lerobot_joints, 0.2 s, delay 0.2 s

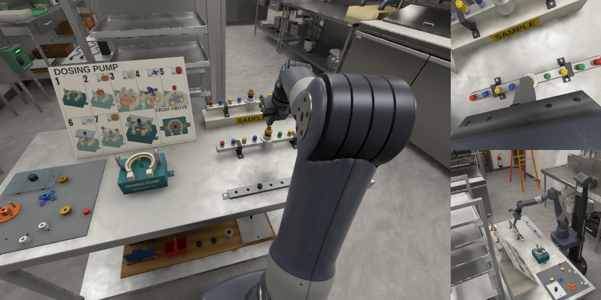R joints 21 24 75 10 59 156, 565 -161 121, 39 0 -92, -1 -100 -1, 0. Torso joints 372. Base. Camera 21 134 543, 71 -17 -69, -23 -97 0
{"j1.pos": 21.2, "j2.pos": 24.0, "j3.pos": 75.5, "j4.pos": 9.6, "j5.pos": 59.1, "j6.pos": 156.3, "grip.pos": 0, "t1.pos": 372.2, "forward.pos": 0.0, "left.pos": 0.0, "turn_left.pos": 0.0}

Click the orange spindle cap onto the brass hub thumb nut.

{"j1.pos": 21.2, "j2.pos": 24.8, "j3.pos": 77.1, "j4.pos": 9.8, "j5.pos": 56.9, "j6.pos": 155.7, "grip.pos": 0, "t1.pos": 372.0, "forward.pos": 0.0, "left.pos": 0.0, "turn_left.pos": 0.0}
